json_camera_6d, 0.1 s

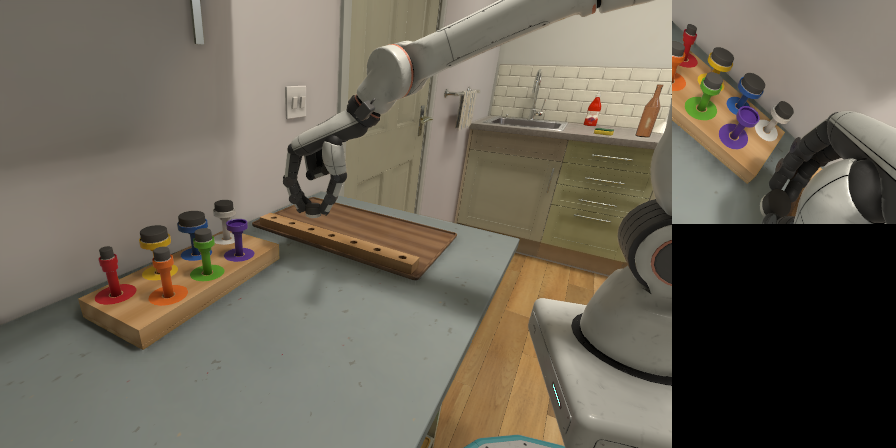R -44 -41 758, -6 91 40, -93 -20 32, 24, tips 22 44 176, 33 90 177, 9 89 178, -15 61 80, -31 59 72. Base. Camera 1248, 3 -92 -39
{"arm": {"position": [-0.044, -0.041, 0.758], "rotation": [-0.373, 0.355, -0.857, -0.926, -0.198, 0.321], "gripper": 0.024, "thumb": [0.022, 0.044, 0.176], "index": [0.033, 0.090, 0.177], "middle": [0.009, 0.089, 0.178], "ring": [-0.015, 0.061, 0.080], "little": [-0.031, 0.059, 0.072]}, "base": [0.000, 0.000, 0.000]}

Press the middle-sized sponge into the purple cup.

{"arm": {"position": [-0.096, -0.042, 0.741], "rotation": [-0.372, 0.350, -0.860, -0.926, -0.208, 0.316], "gripper": 0.009, "thumb": [0.023, 0.056, 0.173], "index": [0.032, 0.084, 0.176], "middle": [0.009, 0.083, 0.175], "ring": [-0.015, 0.061, 0.079], "little": [-0.031, 0.059, 0.072]}, "base": [0.000, 0.000, 0.000]}
